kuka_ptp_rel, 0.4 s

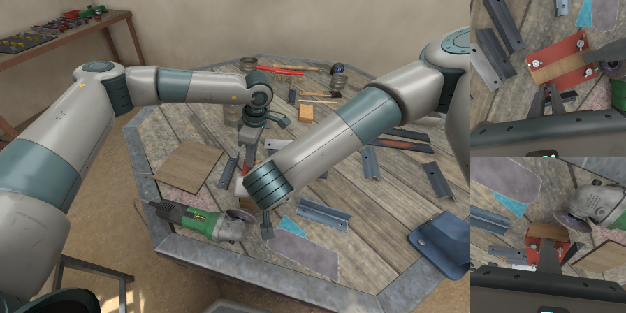R joints 102 6 -118 133 -125 81 -49, 474 12 76, 49 4 -87, -7 100 1, 0. L joints 88 22 -94 98 -93 86 -25, 594 55 79, 0 0 -100, -98 19 0, 14. Torso joints 611. Base. Head 11 47. Camera 132 16 598, 67 13 -73, 20 -98 0

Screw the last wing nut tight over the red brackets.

R: PTP_REL {A1 -0.14, A2 -0.04, A3 -0.11, A4 -0.06, A5 -0.17, A6 0.00, A7 0.05}
L: PTP_REL {A1 0.22, A2 -0.06, A3 -0.53, A4 -0.04, A5 0.02, A6 -0.41, A7 -27.72}
L: GRIP(0.0)
SET_torso({t1 1.3})
